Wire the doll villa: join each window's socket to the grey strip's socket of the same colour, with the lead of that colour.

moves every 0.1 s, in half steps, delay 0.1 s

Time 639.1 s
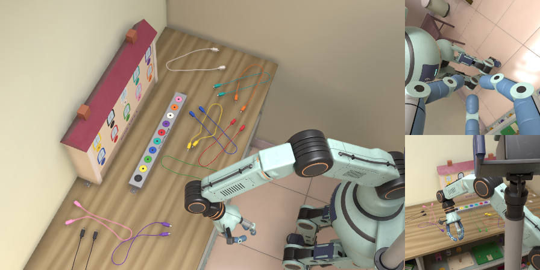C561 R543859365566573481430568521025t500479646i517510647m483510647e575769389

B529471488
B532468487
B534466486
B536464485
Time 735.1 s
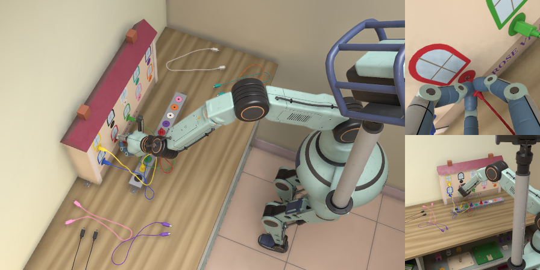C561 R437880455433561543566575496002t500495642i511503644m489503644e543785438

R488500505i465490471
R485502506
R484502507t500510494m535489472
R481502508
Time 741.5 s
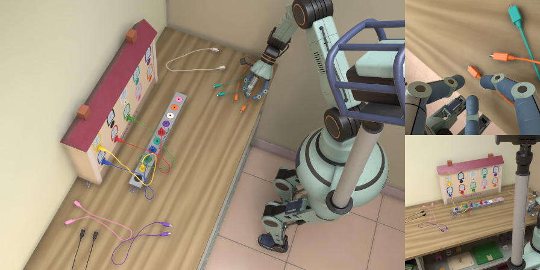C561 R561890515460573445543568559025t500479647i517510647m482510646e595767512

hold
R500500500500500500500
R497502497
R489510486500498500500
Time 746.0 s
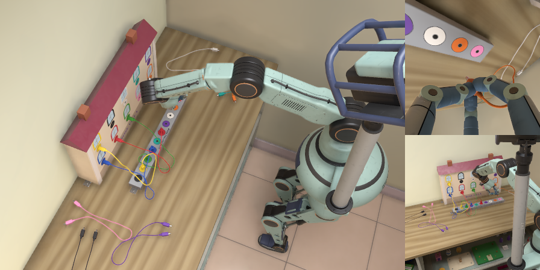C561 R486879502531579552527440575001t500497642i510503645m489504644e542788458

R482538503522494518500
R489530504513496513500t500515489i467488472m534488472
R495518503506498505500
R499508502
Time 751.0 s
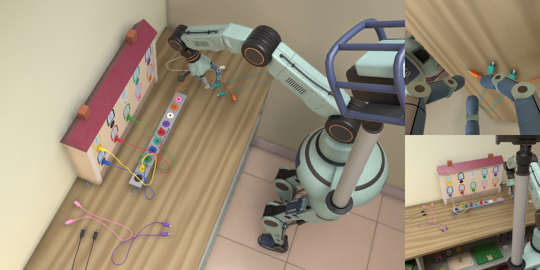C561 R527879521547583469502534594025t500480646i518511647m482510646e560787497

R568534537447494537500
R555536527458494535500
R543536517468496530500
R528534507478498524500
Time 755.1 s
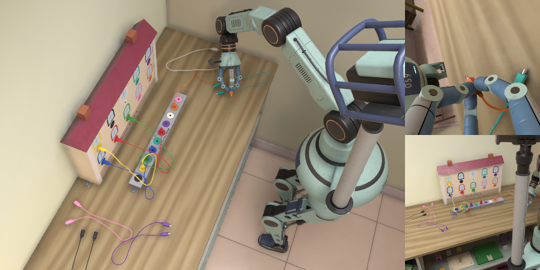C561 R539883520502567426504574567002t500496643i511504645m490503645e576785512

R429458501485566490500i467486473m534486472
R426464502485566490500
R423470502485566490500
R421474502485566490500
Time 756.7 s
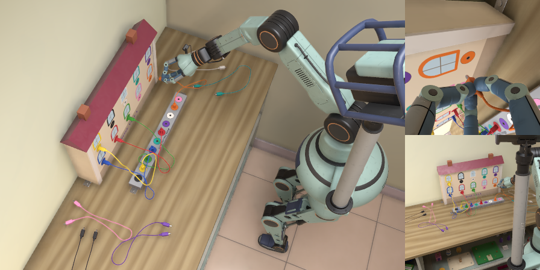C561 R473876525419558491552565445001t500497642i511504645m490503645e565774493

R485522503498514499500
hold
hold
hold
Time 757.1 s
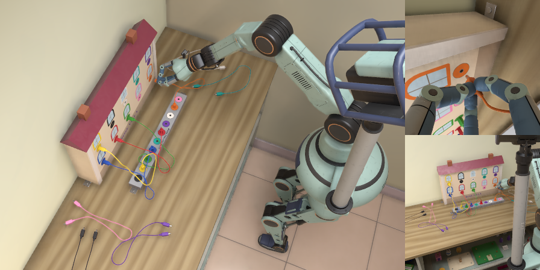C561 R470879526419559498548564440001t500497642i511504645m490503645e563775492

Rt500515490i465487471m536487469
R497500500
R496502502504502508500
R493502505507502514500
R493502505t500514490
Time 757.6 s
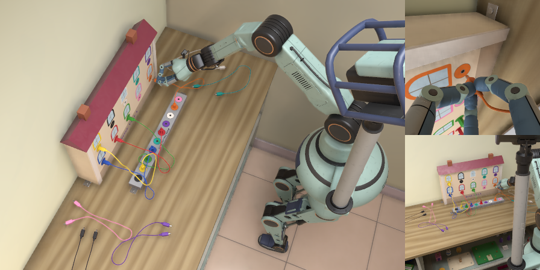C561 R470879526417556499545566441001t500497642i511504645m490503645e563777493

R495500503500500503500
R493500502i464487470
R493500502m537487468
R496500502t500514491
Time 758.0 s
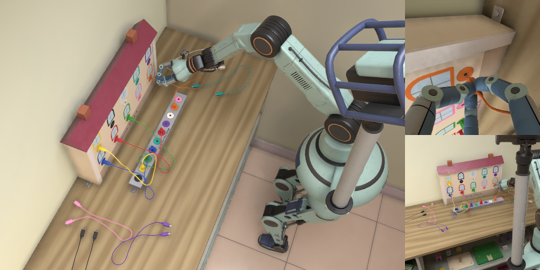C561 R468879527416554500544568441001t500497642i511504645m490503645e562778493

R495500503
R492500504m537488468
R490500502t500513491
R490500502i465488471m536488469
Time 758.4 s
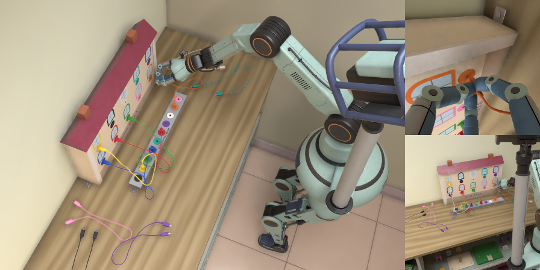C561 R467879527416554500544568441001t500497642i511505645m490503645e562778493

R489500504i465488472m536488470
R485500506
R482502506t500512492
R481502508
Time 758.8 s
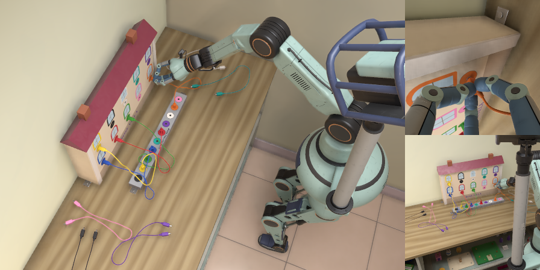C561 R466879528416554500544568441001t500497642i511505645m490504645e561780493

R481502508
Rt500511493
Rt500516488i469482474m532482472
hold
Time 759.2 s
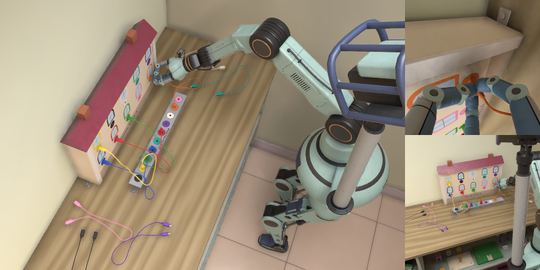C561 R465879528416554499544568441001t500499641i511506645m490505645e561780493

hold
R490502502t500511492i477487483m524487482
R497500500t500503498i492496496m508496496
R500500500t500499500i501501500m499501500
R500500500t500497500i502502500m498502500
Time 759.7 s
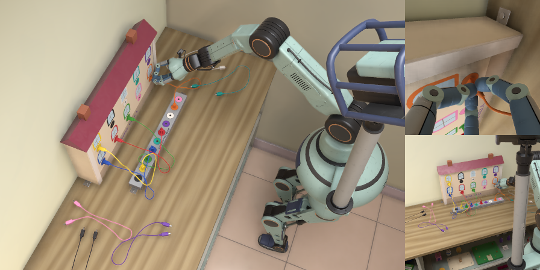C561 R465879528416554500544568441002t500498642i512506645m489505646e561779493

Rt500493501i504503500m496503500
R500500500t500486503i507504501m494505500
R504498498t500487504i507504501
R510496498t500490503i502502501m497503501
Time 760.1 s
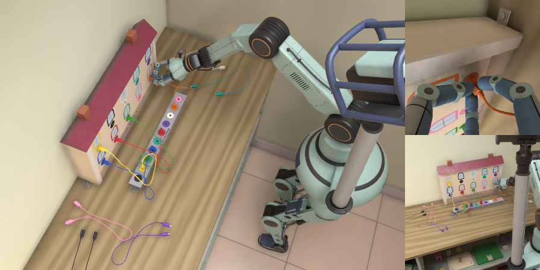C561 R465879528416554500544568441018t500488644i517510646m484508646e561779493

R526488493t500495502
R540482489503498500500t500497501i498499500
R543482486508488496500
R535484485515474494500
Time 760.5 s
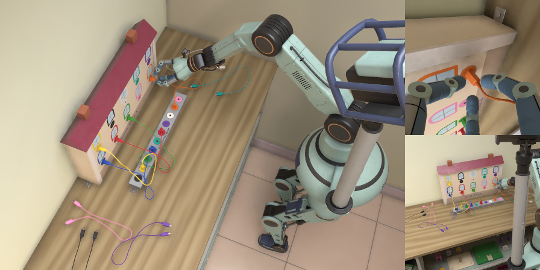C561 R472876526416554499545569443025t500480646i518511646m482511647e565773493

R526488487523462491500
R520490488529454490500
R519488490533446491500
R517488488534442489500
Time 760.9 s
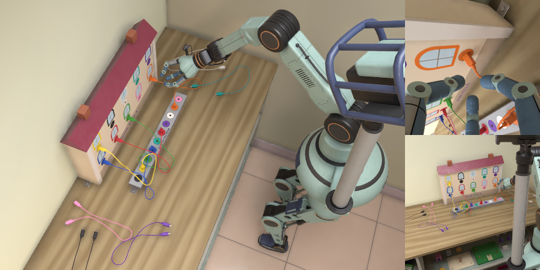C561 R477874523420559488560573467025t500480646i518510646m482511647e567770493

R517488485534442489500
R515490484535442492500
R515490484533440494500
R515490481532440493500
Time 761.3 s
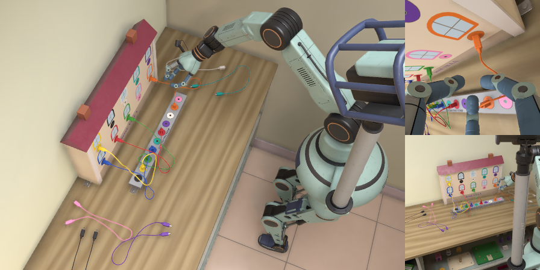C561 R481872519435571472568571521025t500480646i518510646m482511647e569769493

R514490480532440495500
R509490479531438497500
R509490479531438497500
R509490479531438497500
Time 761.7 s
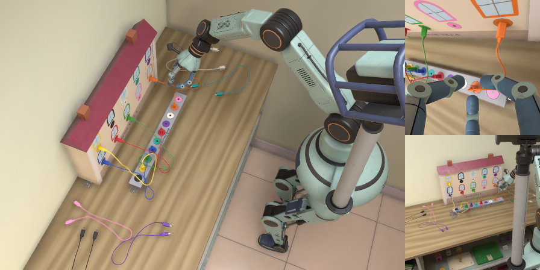C561 R485870515452580465549558565025t500480646i518510646m482511647e568768491

R507490475528438497500
R507490475527438499500
R506492477526436500500
R505492475524436499500
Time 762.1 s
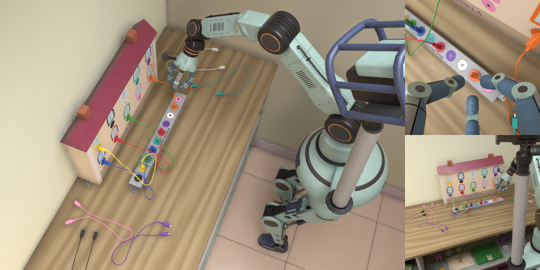C561 R487868510469589465512540591025t500480646i518510646m482511647e565767487

R503492474525436497500
R503492474524436499500
R504494473523436501500
R505494475521442499500
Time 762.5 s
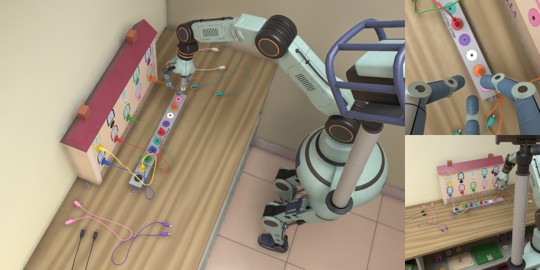C561 R488867505484594470472524593025t500480646i518510646m482511647e563767483

R503496484514464499500
R499498494
R500500500500498500500
hold
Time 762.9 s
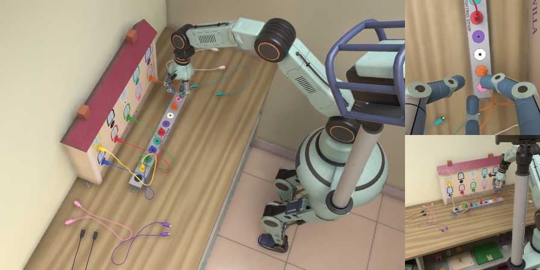C561 R489866502491597477447515584025t500480646i518510646m482511647e562766479

hold
hold
hold
R502498488508474499500
R501494477518446500500
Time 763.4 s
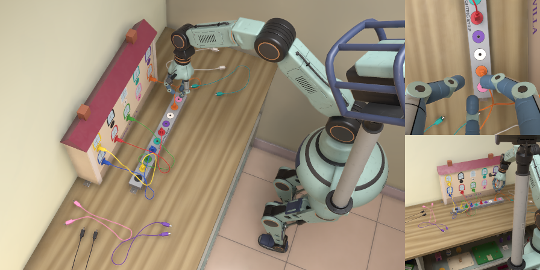C561 R489866502492597477445515582025t500480646i518510646m482511647e562765478

R500492469521434499500
R501494470521434496500
R502494473521434496500
R499494473520434498500
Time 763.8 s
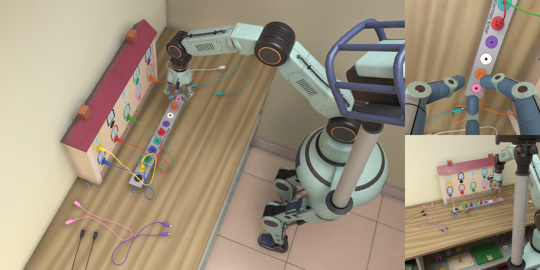C561 R490865496500599489416506554025t500480646i518510646m482511647e561763473

R500496472520434498500
R500496472519434495500
R500494472519436495500
R498496470519436495500
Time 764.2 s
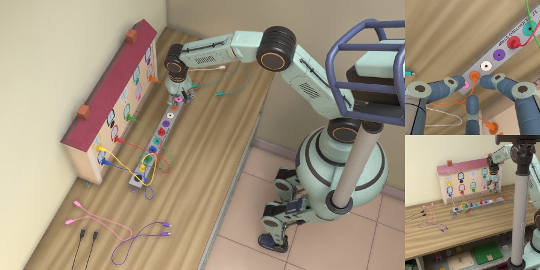C561 R490864490503600507400503501025t500480646i518510646m482511647e561759464

R498496470519436495500
R500496472519434495500
R500496472521434494500
R498496470519434492500
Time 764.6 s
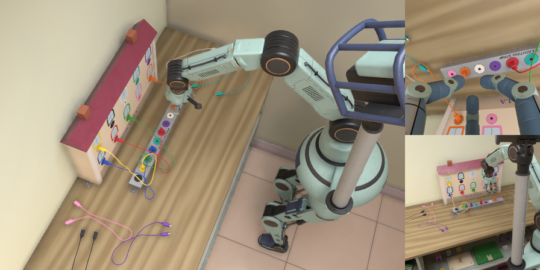C561 R490863484499597523411509455025t500480646i518510646m482511647e563756457

R498496470519436492500
R499496473522436492500
R499498473522436492500
R498498470522436492500
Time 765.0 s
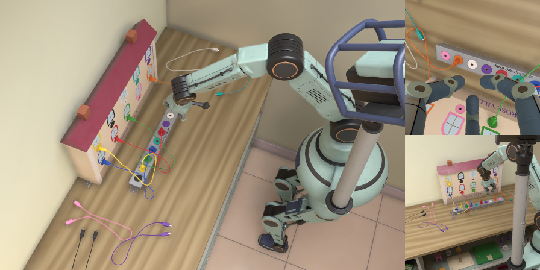C561 R489862479490593536444524421025t500480646i518510646m482511647e566752451

R497496472522438492500
R497498472523436491500
R497500472525436492500
R499498473525438492500
